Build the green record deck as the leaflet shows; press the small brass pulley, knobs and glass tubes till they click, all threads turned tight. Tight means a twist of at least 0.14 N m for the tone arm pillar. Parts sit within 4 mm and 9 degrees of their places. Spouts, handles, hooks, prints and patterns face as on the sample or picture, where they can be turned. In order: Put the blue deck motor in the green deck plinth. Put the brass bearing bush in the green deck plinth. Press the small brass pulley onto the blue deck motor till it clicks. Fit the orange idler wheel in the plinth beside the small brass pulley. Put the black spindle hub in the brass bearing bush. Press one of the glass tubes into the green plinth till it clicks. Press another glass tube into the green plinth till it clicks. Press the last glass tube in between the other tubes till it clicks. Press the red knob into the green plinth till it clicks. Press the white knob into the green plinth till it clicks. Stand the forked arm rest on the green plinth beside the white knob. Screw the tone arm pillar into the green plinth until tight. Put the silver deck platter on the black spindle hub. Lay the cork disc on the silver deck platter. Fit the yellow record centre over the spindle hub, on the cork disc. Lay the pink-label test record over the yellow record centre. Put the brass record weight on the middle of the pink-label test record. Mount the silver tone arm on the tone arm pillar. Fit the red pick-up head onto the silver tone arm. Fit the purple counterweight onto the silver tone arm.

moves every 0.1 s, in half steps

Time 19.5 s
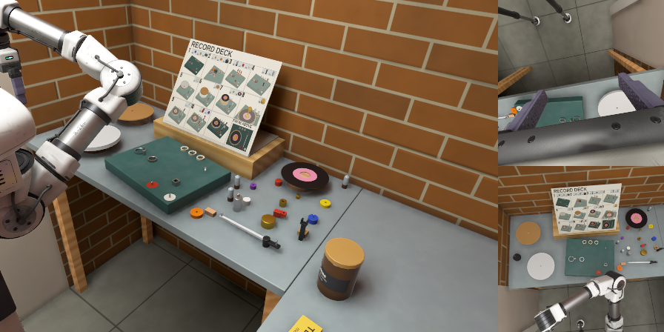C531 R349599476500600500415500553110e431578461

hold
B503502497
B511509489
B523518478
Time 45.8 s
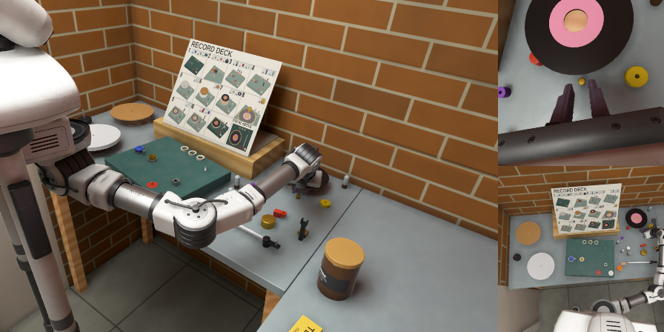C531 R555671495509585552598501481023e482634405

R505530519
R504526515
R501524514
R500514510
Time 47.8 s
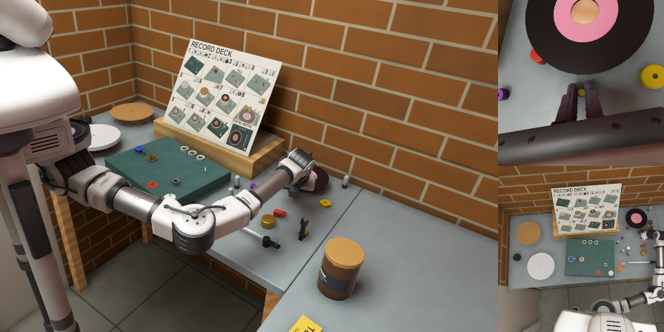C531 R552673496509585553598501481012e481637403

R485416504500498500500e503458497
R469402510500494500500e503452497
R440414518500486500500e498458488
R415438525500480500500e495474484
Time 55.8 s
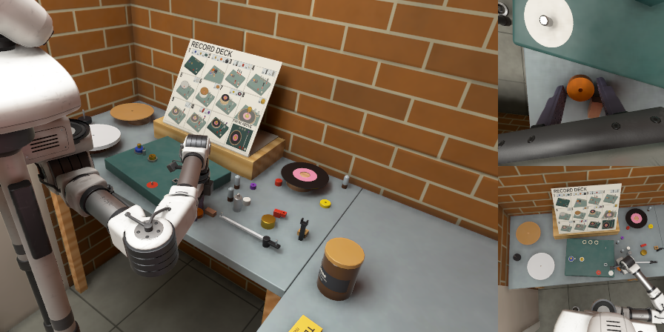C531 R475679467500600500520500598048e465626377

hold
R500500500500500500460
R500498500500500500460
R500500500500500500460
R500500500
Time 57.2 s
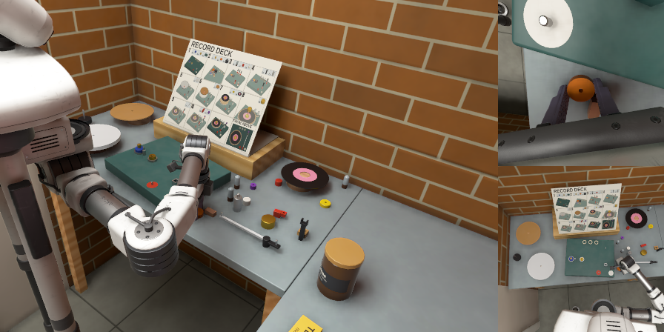C531 R475679467500600500520500598039e465626377

R498450501
R495424507500502500500
R487410516500506500500
R469414535500512500500
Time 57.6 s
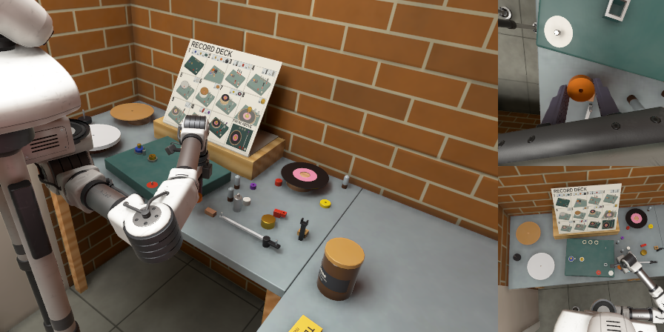C531 R473663469500600500522500597039e466618378

R452430555500520500500
R439458570500526500500
R432480578501528502500
R427494582501528502500
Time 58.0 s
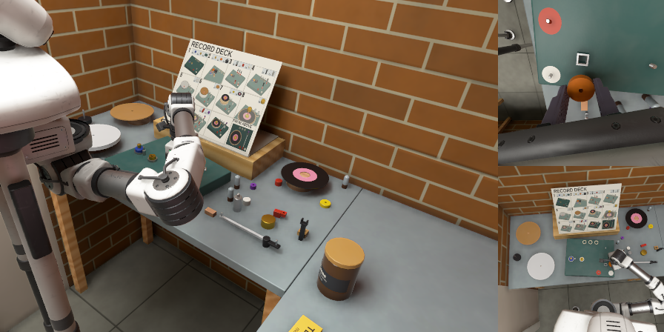C531 R460655483500600500539500592039e473607392

R426498580501530502500
R426500580500530500500
R427500582500530500500
R427500582501530502500e527484622
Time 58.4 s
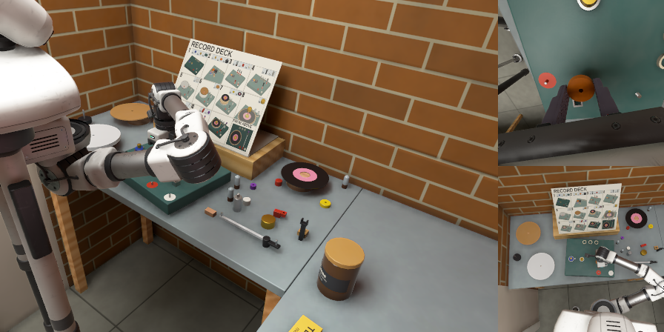C531 R445655500500600499558501582039e480597414

R427500582503530500500e521492622
R429500581503530500500e513502628
R429500581500530500500e505502630
R427500582500530500500e497500626
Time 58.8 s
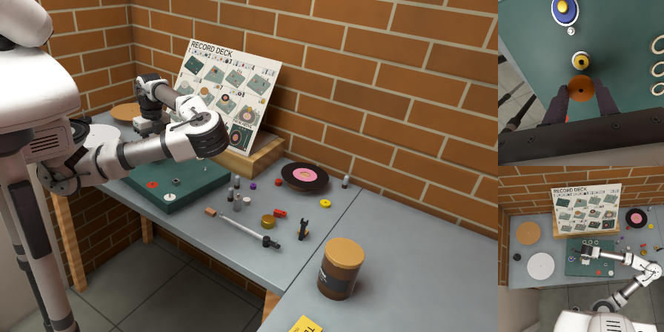C531 R431655516500600499574500568039e484596440

R431500577500528500500e491514623
R443500564502524499500e487512598
R458500547501518502500
R477500526501510502500
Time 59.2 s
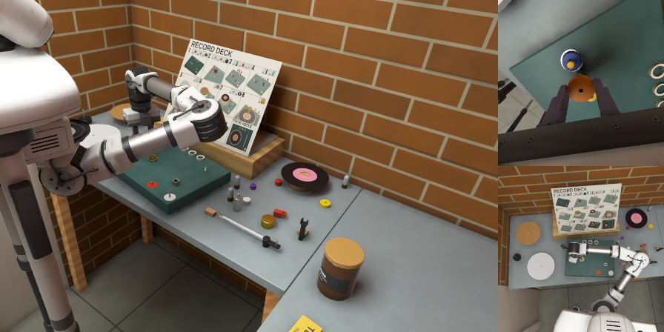C531 R420655528500600499583500556039e481597460

hold
hold
hold
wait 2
R500504500
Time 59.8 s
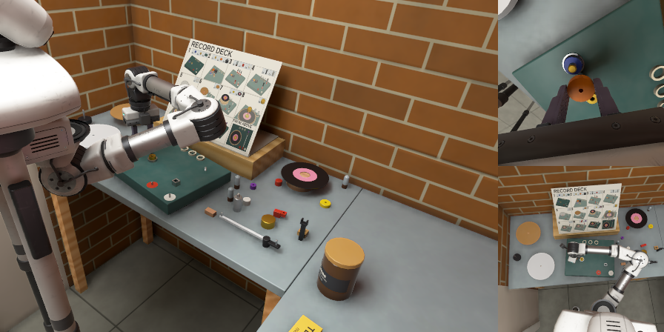C531 R420655529500600500583500555039e481597462

R500510500
R499512498503500500500
R500512497
R502512499
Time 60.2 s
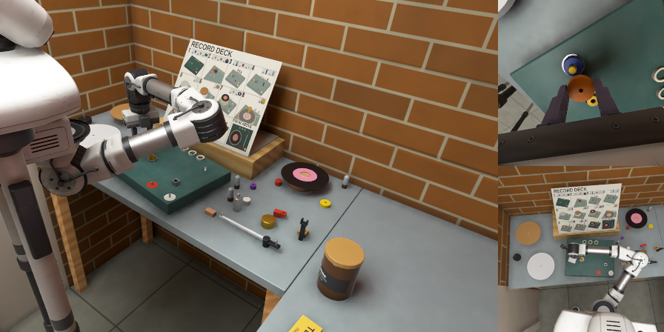C531 R420657528500600501583500555039e481598461

R501512502
R500510500
R500510500
R500510500
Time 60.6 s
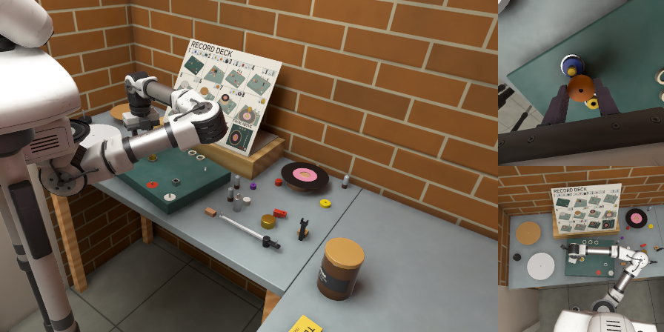C531 R420659528500600501583500555039e482599461

R500510500
R500510500
R500510500
hold
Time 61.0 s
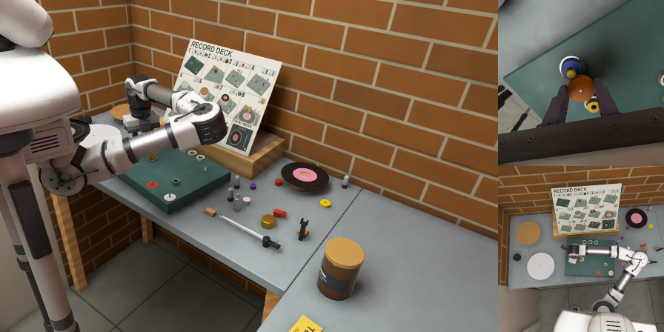C531 R420661529500600501583500555039e482600461

hold
R500500500500500500510
R500500500500500500507
hold
hold
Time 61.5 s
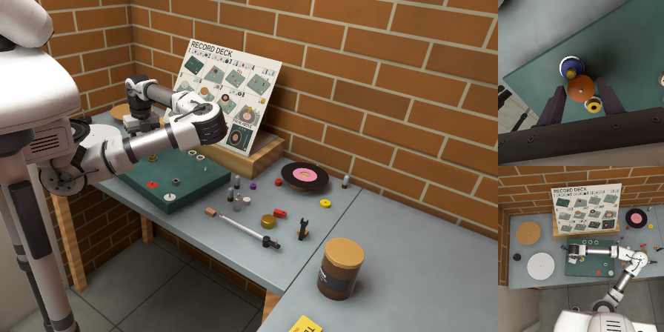C531 R420661529500600501583500555049e482600462

hold
hold
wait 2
R497480503
R491462508500504500517
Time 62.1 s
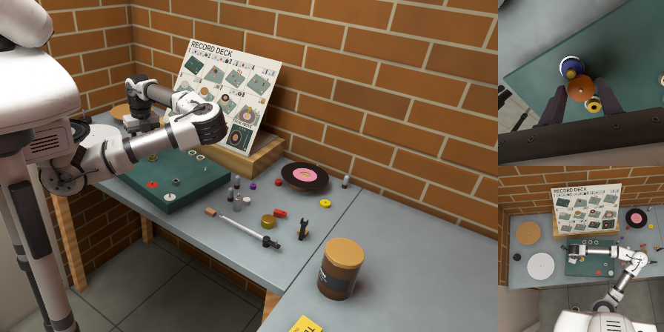C531 R420660529500600501583500555046e482599462

R467466529500516500500
R441486551500528500500e470498581
R426504565500534500500e462514603
R426510565500536500500e456512598
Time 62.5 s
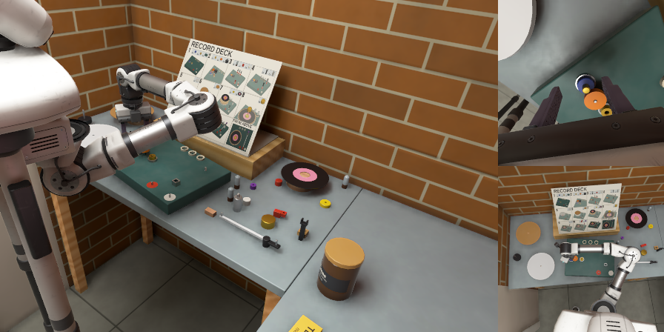C531 R410656537500600501591500541063e476598475

R439510552500530500500
R453506538500522500500
R476504522
hold
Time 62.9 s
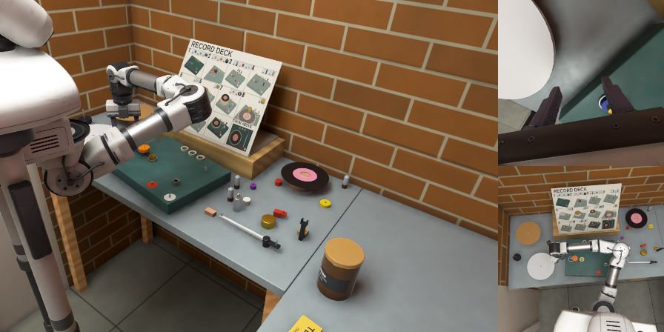C531 R400657546500600500597500526063e469598487

R500500500
hold
hold
hold
B500501501
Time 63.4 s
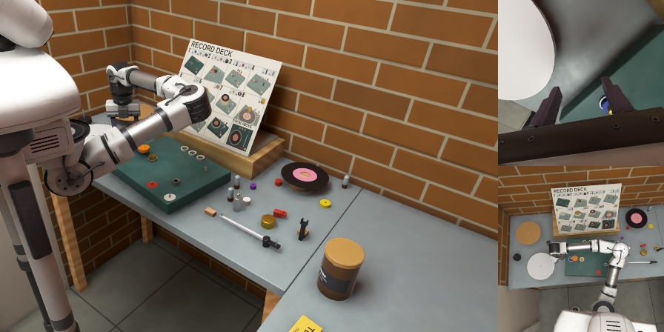C531 R400657546500600500597500526063e469598487

B501504501
B501505502
hold
hold
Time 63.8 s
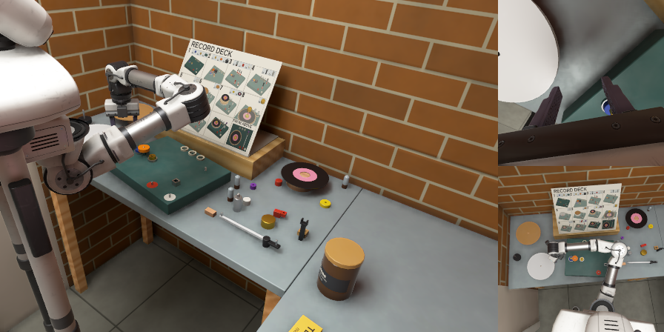C531 R399658547500600500596500526063e468598489

hold
hold
hold
R484490513500506500500
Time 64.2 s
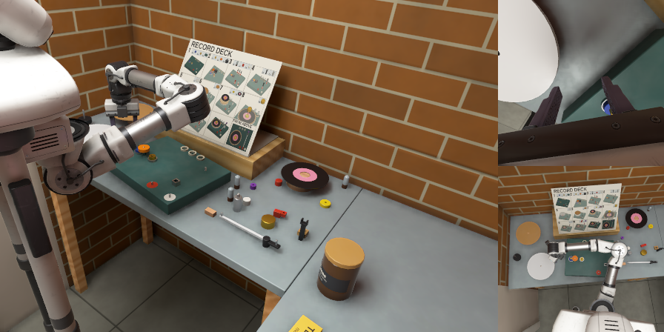C531 R399657547500600500596500526063e468598488

R467482526500516500500
R444484548500526500500e453502559
R428494563500534500500e439520577
R417500572500538500500e426520583
